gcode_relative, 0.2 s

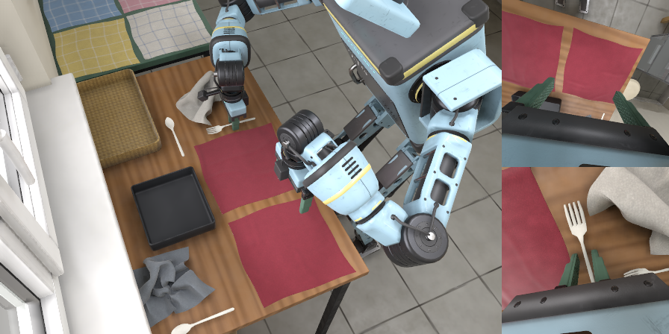R 441 -163 13, -1 1 -100, -5 -100 -1, 24. L 444 220 199, 0 0 -100, 0 100 0, 110. Base. Camera 769 722 1148, -23 -52 -83, -92 40 0

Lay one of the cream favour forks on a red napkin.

T1 G91 G1 X-0.1 Y0.0 Z0.6 A0.0 B0.0 C0.0 S19.8
